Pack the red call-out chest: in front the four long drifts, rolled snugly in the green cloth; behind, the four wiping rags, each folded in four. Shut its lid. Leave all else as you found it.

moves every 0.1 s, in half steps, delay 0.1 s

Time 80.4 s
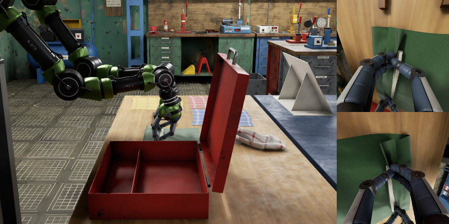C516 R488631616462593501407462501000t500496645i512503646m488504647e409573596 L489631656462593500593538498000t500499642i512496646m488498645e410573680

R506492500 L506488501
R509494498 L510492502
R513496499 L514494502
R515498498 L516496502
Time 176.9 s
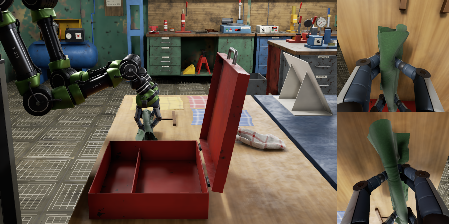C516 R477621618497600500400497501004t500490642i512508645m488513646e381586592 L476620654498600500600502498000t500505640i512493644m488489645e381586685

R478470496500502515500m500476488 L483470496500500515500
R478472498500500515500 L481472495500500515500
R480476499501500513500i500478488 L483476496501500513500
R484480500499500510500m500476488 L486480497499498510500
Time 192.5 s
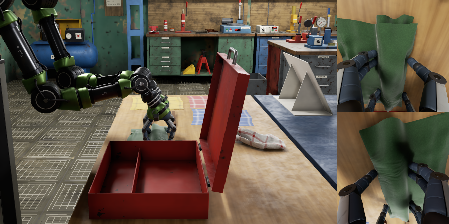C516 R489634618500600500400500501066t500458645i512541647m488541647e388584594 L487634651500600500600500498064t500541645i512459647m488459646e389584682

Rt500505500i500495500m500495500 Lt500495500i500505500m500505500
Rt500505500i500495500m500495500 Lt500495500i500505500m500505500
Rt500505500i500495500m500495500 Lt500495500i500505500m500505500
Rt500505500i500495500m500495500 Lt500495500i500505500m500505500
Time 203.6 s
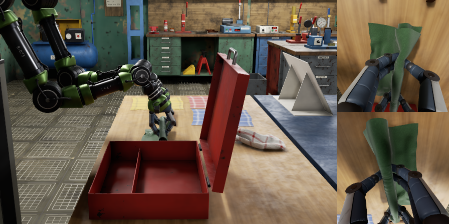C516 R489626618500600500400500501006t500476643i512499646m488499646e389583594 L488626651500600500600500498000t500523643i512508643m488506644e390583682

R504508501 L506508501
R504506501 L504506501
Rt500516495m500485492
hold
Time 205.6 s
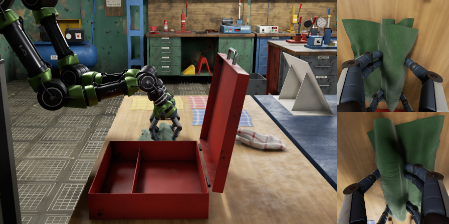C516 R495632618500600500400500501048t500467646i512532647m488532647e394582595 L493632651500600500600500499048t500533645i512468647m488468647e394581681

R498510501 L498510500
R498510501 L498510500
R498510501 L498510500
R498508500 L498508500
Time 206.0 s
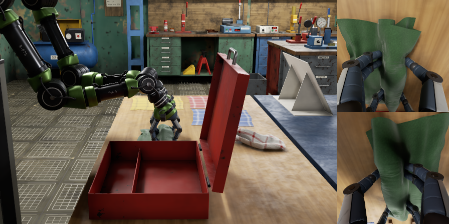C516 R495634618500600500400500501048t500467646i512532647m488532647e394582595 L493634650500600500600500499048t500533645i512468647m488468647e394581681

R498506500
hold
hold
R498504500500500498500t500496500i500504500m500505500 L500502502500500498500t500504500i500495500m500495500
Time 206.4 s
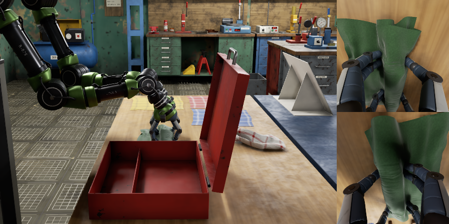C516 R495635618500600500400500501048t500467646i512532646m488532646e394581595 L493635650500600500600500498048t500533645i512468646m488468646e394581681

R498502500500500494500t500488500i500515500m500515500 L498500501500500494500t500513500i500485500m500485500
R498500500501500490500t500481500i500525500m500525500 L498498501501500490500t500519500i500475499m500474499
R496498501500500485500i500526499m500527499 L496496501500500485500t500516500i500474499m500474499
R492498500500500484500i500521498m500522498 L494496500500500484500i500479498m500479498
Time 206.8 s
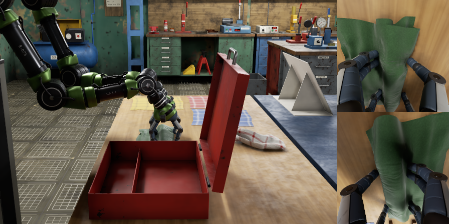C516 R495634618502600500400502501069t500456646i512543647m488542647e393582595 L494634650503600500600497498070t500544646i512457647m488457647e393582681

R492498500501500482500i500513498m500514498 L494496500500500484500m500487498
R492496500499500481500i500506499m500507499 L494496500501500482500i500495499m500494499
R492496500499500481500i500501500m500502500 L492496500501500482500i500499500m500499500
R490496499499500481500i500498500m500499500 L489494501499500481500i500503501m500502501
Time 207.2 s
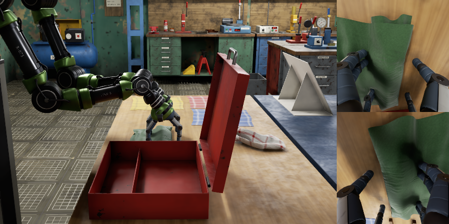C516 R495634618511599500401511501098t500448646i512562645m488562645e388584594 L493634651511599500599489498099t500553645i512437645m488437645e389584682

R485498500501500480500i500496501m500497501 L487496501499500481500i500505501m500505501
R485498500501500482500i500494501m500495501 L485496500499500481500i500507501m500506501
R484498500500500484500i500493501m500494501 L485498500500500484500i500508501m500507501
R485500500500500485500i500493501m500494501 L485498500500500484500i500508501m500507501
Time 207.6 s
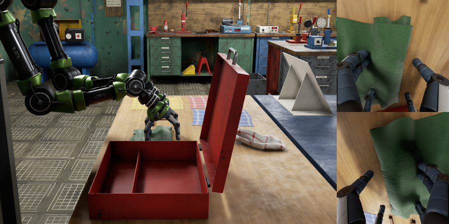C516 R493632618520598500402520501095t500447646i512560645m488560645e382586592 L492632651520598499598480499096t500553645i512440645m488440645e384586684

R485500500500500485500i500494501m500494501 L485498500500500485500i500507501m500507501
R485498500500500485500i500494501m500495501 L485498500499500487500i500505501m500506501
R482498499499500487500m500495501 L483498502501500488500i500504501m500505501
R480498499499500487500i500497501 L481498501501500488500m500504501
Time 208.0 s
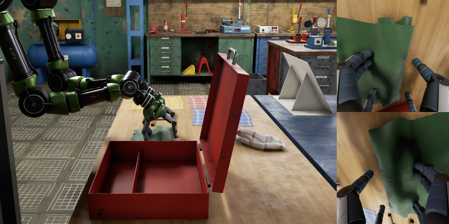C516 R491631618527596500404527501089t500447646i512553646m488553646e378587591 L490631650527596499596473498088t500553645i512448646m488447646e379587685

R480498499499500487500i500498501 L479496501501500488500
R477498500499500487500 L477496500501500488500i500499500
R477498500499500489500i500502500m500502500 L477496500499500489500m500499500
R477498500500500492500i500503500 L479496501500500492500i500497500m500498500
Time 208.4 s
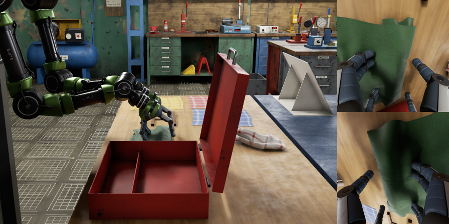C516 R489631618533594500406533501084t500447646i512548647m488549647e372588590 L488631651533594499594467498084t500553645i512451647m488452647e374588687

R482500499500500492500i500504500m500504500 L484498500500500492500i500497500m500497500
R488500499i500504500 Li500496500m500497500
Ri500505500m500505500 L494500500i500496500m500497500
Rm500505500 Li500496500m500496500
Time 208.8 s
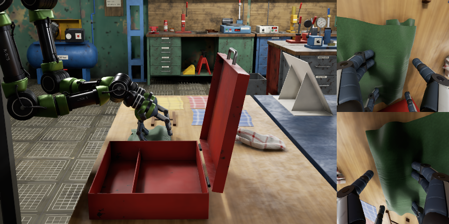C516 R486630618537593500407537501084t500447646i512549647m488549647e368589589 L485630651537593499593463498085t500553645i512450647m488451647e370589689

Ri500506500m500505500 Li500496500
Ri500506499m500505500 Li500496500m500496500
Ri500506499m500506499 Li500496499m500496499
R496500499t500504500i500497500m500497500 L498498501t500495500i500503499m500503499
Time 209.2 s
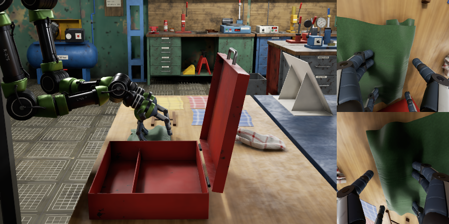C516 R486630618538593500407538501086t500447646i512550647m488550647e368589588 L485630651538593499593462498087t500553645i512449647m488449647e370589689

R496494499500500502500i500496500 L498494501500500502500i500504500m500504500
R498486500499500504500t500505500i500495500m500496500 L500484500499500504500t500495500i500505500m500505500
R500478500500500506500t500505500i500496500m500496500 L502476499500500506500t500495500i500505500m500506500
R504478501501500513500t500505500i500495500m500496500 L506476500499500510500t500495500i500505500
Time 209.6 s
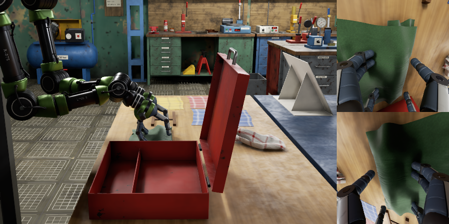C516 R486630618537593499407537501080t500451646i512548647m488548647e368589589 L485630651537593499593463498079t500549645i512452647m488452647e370589689

R510482501501502521500t500501500i500499500m500499500 L510482501501500519500t500491500i500506500m500506500
R518488501499500527500t500508500i500494500m500494500 L516488500501500527500t500498500i500502500m500502500
R523494500500500533500t500501500i500498500m500498500 L523494500500500533500
R523496500499500535500t500507499i500494499m500495499 L525496500499500535500m500499500
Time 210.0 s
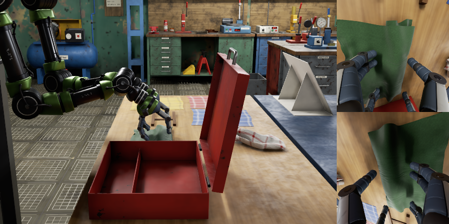C516 R487627618528596500404528502072t500456646i512544647m488545647e374588590 L486627651529596500596471498067t500541645i512458647m488458646e375588687

R520500501502500533500t500498500i500501500m500501500 L521500499499500535500
R515506500500500531500m500501500 L515508500500500531500t500501500
R510518501501500527500 L508518500501500527500
R504524499501500521500t500498500 L504526499501500521500
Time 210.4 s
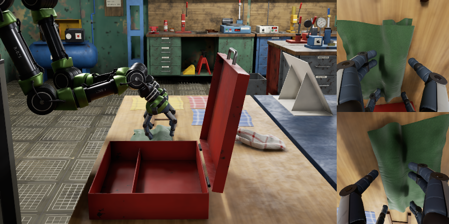C516 R491627618509600500400509502067t500458646i512542647m488542647e386585593 L490627651510600499600490498069t500543645i512457646m488457646e387585683

R500528500501500513500 L500528500
R500528500 L500528502
R498528500 L498528501
R498526500 L498526500
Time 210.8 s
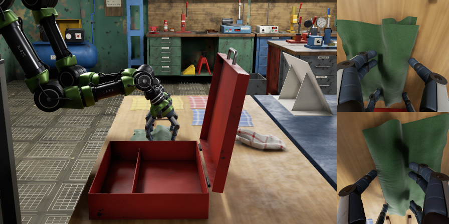C516 R491632618500600500400500502070t500456646i512543647m488543647e391583594 L490631651500600500600500498070t500544645i512457646m488457646e391583682

R498522500 L498522500500500500500
R498516500 L498516500
hold
hold
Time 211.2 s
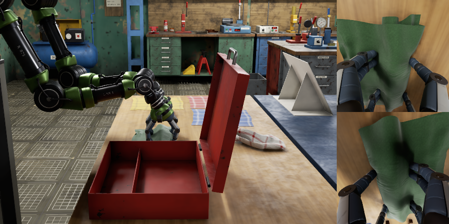C516 R492635618500600500400500501070t500456646i512543647m488543647e391583594 L490635651500600500600500498071t500545645i512457646m488457646e392583682

Lt500499500
hold
hold
Rt500505500i500495500m500495500 Lt500495500i500505500m500505500
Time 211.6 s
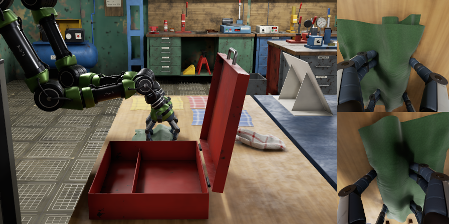C516 R492635618499600500400499501071t500456646i512543646m488543646e391583594 L490635651500600500600500498071t500545645i512457646m488457646e392582681

hold
R498508500 Lt500495500
Rt500505500i500495500m500495500 Lt500495500i500505500m500505500
Ri500495500m500495500 Lt500495500i500505501m500505501
Rt500505500m500495500 Lt500495500i500505501
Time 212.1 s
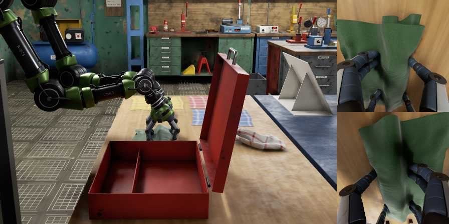C516 R492635618500600500400500501066t500458646i512541646m488540646e391583594 L490635650500600500600500498064t500542645i512460646m488460646e392582681

Rt500505500i500495501m500495501 Lt500495500i500505501m500505501
Rt500505500i500495501m500495501 L500506500t500495500m500505500
Rt500505500 Lt500495500i500505500m500505500
Rt500505500i500495500m500495500 Lt500495500i500505500m500505500
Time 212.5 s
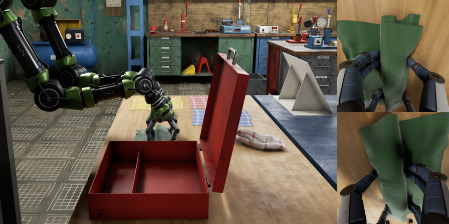C516 R492635618500600500400500501060t500460646i512537646m488537646e391583594 L490635650499600500600501498057t500538646i512463647m488464647e392582681

Rt500505500i500495500m500495500 Lt500495500i500505500m500505500
Rt500505500i500495500m500495500 Lt500495500i500505500m500505500
Rt500505500i500495500m500495500 Lt500495500i500505500m500505500
Ri500495500m500495500 Lt500495500m500505500
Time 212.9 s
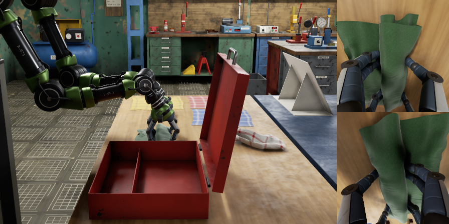C516 R492635618500600500400500501054t500462646i512534646m488533646e391583594 L491635650500600500600500498050t500535646i512467646m488468646e392582681

Rt500505499m500495500 Lt500495499i500505500m500505500
Ri500495500m500495500 Lt500494499
Li500504500m500505500
Rt500499500i500496500m500495500 Lt500501500i500504500
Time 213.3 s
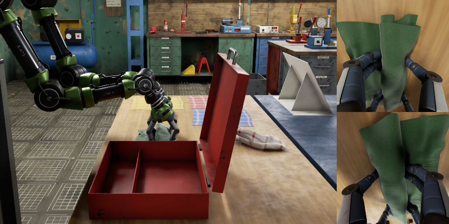C516 R492635618500600500400500501049t500465645i512531646m488530646e391583594 L490635650500600500600500498043t500531645i512471646m488471646e392582681

Ri500496500 Li500504500m500504500
Ri500496500m500495500 Li500504500m500504500
Ri500496500 Lm500504500
R500508500i500496500 Li500504500m500504500
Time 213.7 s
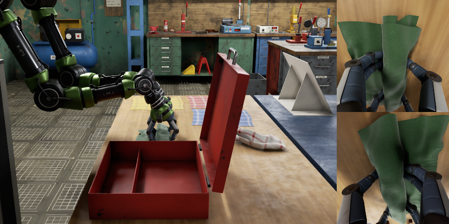C516 R491635618499600501400499501046t500465645i512528646m488528646e391583594 L490635650500600500600500498040t500531645i512474646m488474646e392582681

Ri500496500m500495500 Lm500504500
Rm500499500 Li500499500m500504500
Rt500513497i500492498m500491498 Lt500499500i500499500m500500501
Rt500526493i500482495m500481495 Lt500487497i500509498m500509498
Rt500536486i500474490m500473490 Lt500474491i500519494m500519494
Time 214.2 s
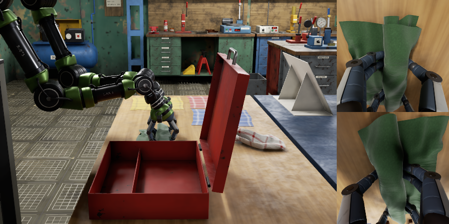C516 R491635618500600500400500501044t500465645i512526646m488527646e391583594 L490635650500600500600500498039t500531645i512475646m488475646e392582681

Rt500529487i500475491m500474491 Lt500467485i500526490m500526490
Rt500528488 Lt500470486i500525490m500525490
R500506500 L500504500t500472488i500524491
hold
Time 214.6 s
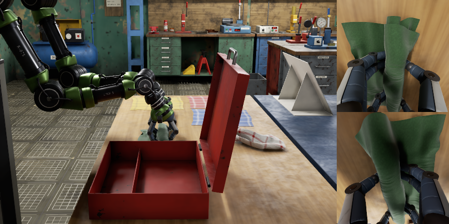C516 R492635618500600500400500501028t500477642i512521645m488522645e391583594 L490635651500600500600500499026t500523643i512479645m488479645e392582681

R502504500i500475491 L502504500i500524491
R502504499t500525489i500476491m500476491 L504502499t500476488i500522491m500523491
R504502499t500521491i500478492m500478492 L504498501t500483492i500518493m500519493
L502498500
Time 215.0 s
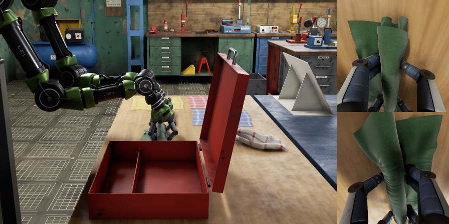C516 R492636618499600500400499501015t500484640i512516644m488516644e392583594 L491636651500600500600500498004t500510639i512490642m488488642e392582681

R504502501 L502498500t500482492m500519493
Rt500523490i500477491m500478491 Lt500480490i500518492m500519492
Rm500477491 L502500500m500520492
R502504499t500523489 L502500500i500519491
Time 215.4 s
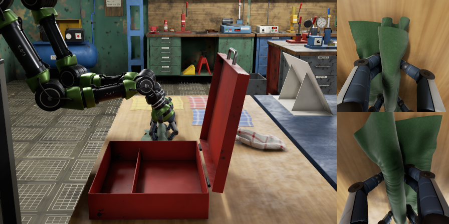C516 R492635618499600500400499501015t500484641i512515644m488515644e392582594 L491636651500600500600500498004t500511640i512491643m488489643e393582681

hold
Ri500476490 Lt500479489
Li500519491m500520491
hold
Lm500521491
hold
hold
hold
Li500520490
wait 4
R500500500 L500498500
R500496500 L500492500
R498490500 L498486500t500478489
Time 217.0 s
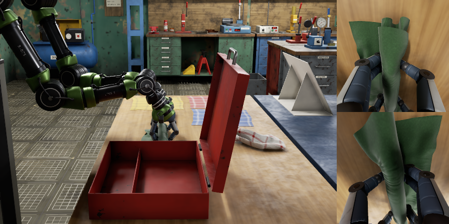C516 R493635618499600501400499501015t500484641i512515645m488515645e392582594 L492635651500600500600500498003t500511640i512491644m488490644e393582681

R498482500t500524489 L498478500m500521490
R498474500t500524488 L496472499
R498468500i500476489m500476490 L496468499
R496468499 L496470501m500522489
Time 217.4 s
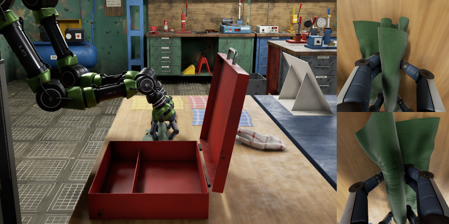C516 R493634618499600501400499501014t500483642i512515646m488515645e392582594 L492634651500600500600500498003t500511640i512491644m488490645e393582681

R496468499 L496468501
R498468500t500525488i500476489m500476489 L498468501
R500468500 L498470501
R498472500 L498474500
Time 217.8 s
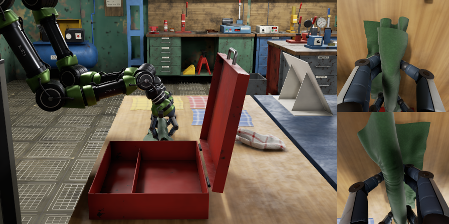C516 R493630618500600501400500501014t500483642i512515646m488514645e392582594 L491629651500600500600500498003t500511641i512491644m488490645e393582681

R498478500 L498480500
L496486501
R498490501
L498494501
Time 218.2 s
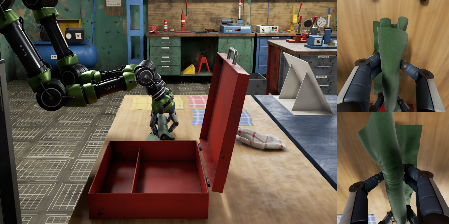C516 R493626618500600500400500501014t500484642i512515646m488515645e392582594 L492626650500600500600500498003t500511641i512491644m488490645e393582681

hold
hold
hold
R496486499 L494486499
R494474499 L492474500
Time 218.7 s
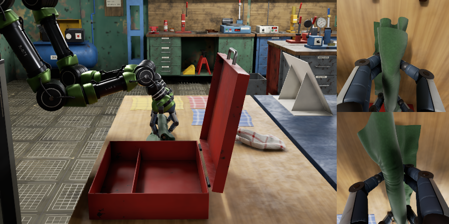C516 R493626618500600500400500501014t500484642i512515646m488515645e392582594 L492626651500600500600500499003t500511641i512491644m488490645e393582681

R490458499 L490458499
R487446501 L487446501
R485438500 L487438501
R485434500 L485436500
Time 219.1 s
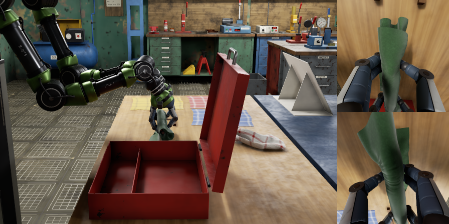C516 R492620618500600501400500501014t500484642i512515646m488515645e392582594 L490620651500600500600500499003t500511641i512491644m488490645e393582681

R487432501 L485434500
R487432501 L485434500
R487434501 L485434500
R485434500 L485434500
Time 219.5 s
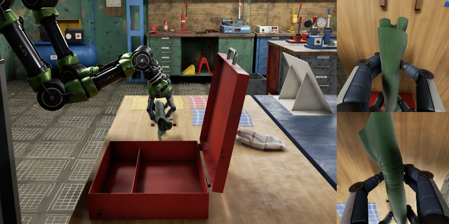C516 R490610618500600500400500501014t500484642i512515646m488515645e393582595 L489610651500600500600500499002t500510640i512491644m488490645e394582681

R485434500 L485434500
R485434500 L485434500t500478488
R488442499 L487442501
R490454499 L489454501
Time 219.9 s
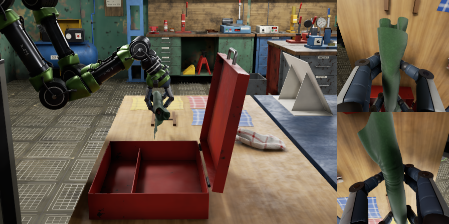C516 R488600618500600501400500501014t500484642i512515646m488515645e395581596 L487600651500600500600500498002t500510640i512491644m488490645e395581680

R492470500 L492472500i500521490
hold
hold
R498494500
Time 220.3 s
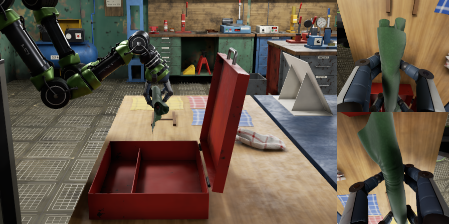C516 R487596618500600500400500501014t500484642i512515646m488515645e396580596 L486596651500600500600500499002t500510640i512491644m488490645e397580679

hold
hold
hold
hold
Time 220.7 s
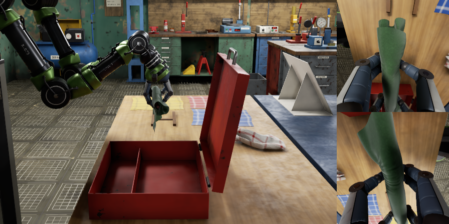C516 R487596618500600500400500501014t500484642i512515646m488515645e396580596 L486596651500600500600500499002t500510640i512491644m488490645e397580679

hold
hold
hold
B500499500
